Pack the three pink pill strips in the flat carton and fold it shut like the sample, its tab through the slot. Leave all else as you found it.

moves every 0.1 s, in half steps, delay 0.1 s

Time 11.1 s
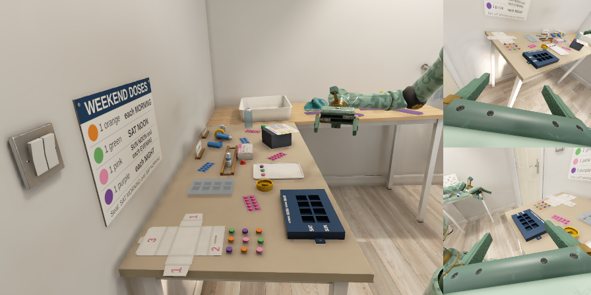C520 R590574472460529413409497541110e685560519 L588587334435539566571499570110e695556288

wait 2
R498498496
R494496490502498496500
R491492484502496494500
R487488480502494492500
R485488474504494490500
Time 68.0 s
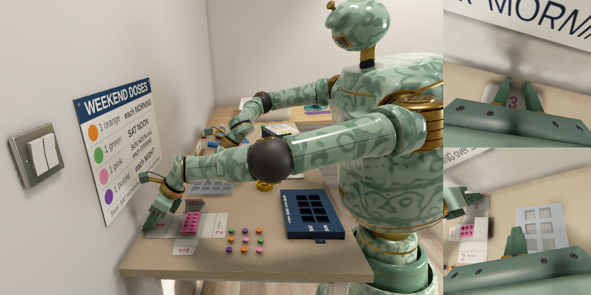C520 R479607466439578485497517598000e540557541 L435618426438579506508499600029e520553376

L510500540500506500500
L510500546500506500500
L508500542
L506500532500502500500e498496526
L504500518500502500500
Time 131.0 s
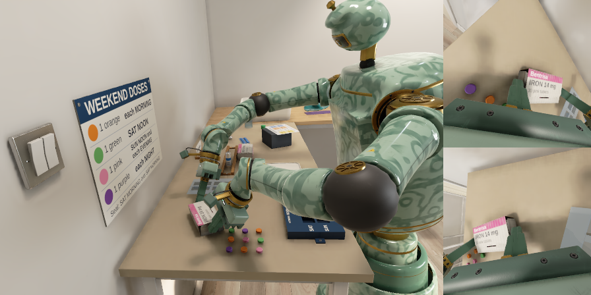C520 R473616442470582452474541587000e534555524 L483615408448582523472458586000e542551332

R492464556504502506500 L524464450492498502500
R496442562510502510540 L530444446486498502540
R498430566514502512529 L534430444484498502500
R500430564514502512540 L536428446482498502522
R500436556512502510500 L532436450482498500500
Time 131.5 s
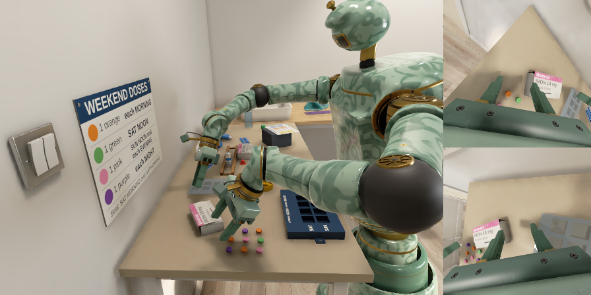C520 R471605456464583457473534590058e536547535 L490603396446583516472465589058e552545324

R500446548510502508500e514452528 L526448460486498500500
R500468528506502504500 L516468476492498500500
R500490508 L506488490496498500500
hold
R500500500
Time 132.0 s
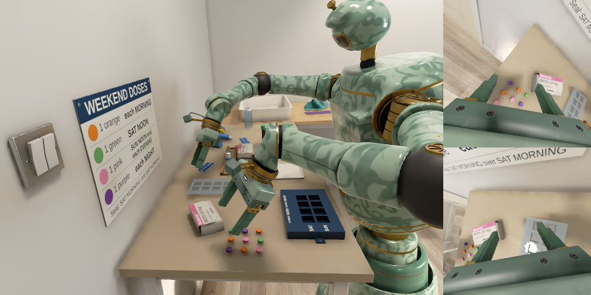C520 R471593466459584464472526592080e539537542 L496592387445583507471474592080e558541320

hold
hold
hold
hold
hold
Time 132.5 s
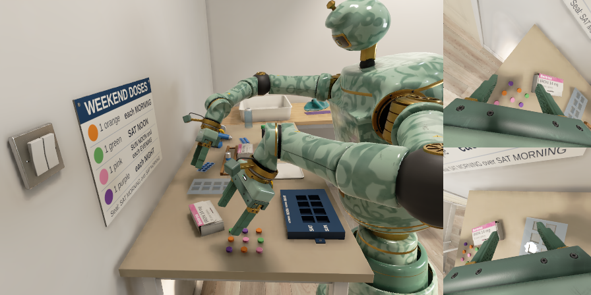C520 R471594466459584464472526592080e539537542 L495593387445584506470474592080e558541320

hold
hold
hold
hold
hold
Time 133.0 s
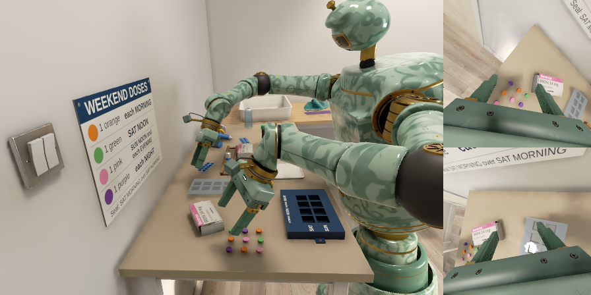C520 R471594466459584464472526592080e539537542 L495593387445584506470474592080e558541320

done
